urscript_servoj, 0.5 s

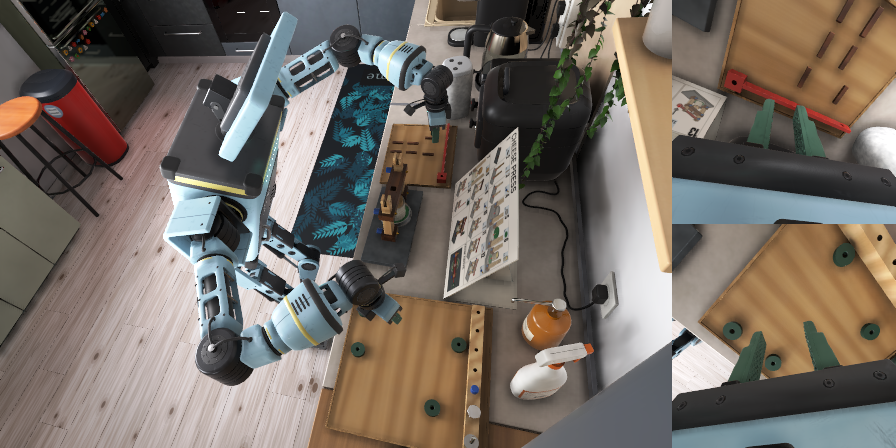R joints 120 72 -91 109 -88 83 -16, 484 -382 1058, 23 10 -97, 78 -62 12, 46. L joints 129 30 -117 70 112 -81 39, 603 246 1031, -1 -1 -100, -10 100 -1, 24. Torso joints 457. Base. Camera 570 -783 2028, -21 55 -81, 98 12 -17
servoj([2.0998, 1.2627, -1.5843, 1.8939, -1.5283, 1.4485, -0.2742]) # right
rq_move(148) # right
servoj([2.2512, 0.5254, -2.0341, 1.2153, 1.9546, -1.4051, 0.6873]) # left
rq_move(199) # left
set_torso([0.457])
set_base([0.000, 0.000, 0.0000])

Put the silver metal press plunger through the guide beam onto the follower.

servoj([2.0120, 1.2599, -1.5641, 1.5849, -1.5665, 1.2452, -0.2289]) # right
servoj([2.2042, 0.5019, -2.0998, 1.0898, 1.9892, -1.3593, 1.1742]) # left
set_torso([0.458])
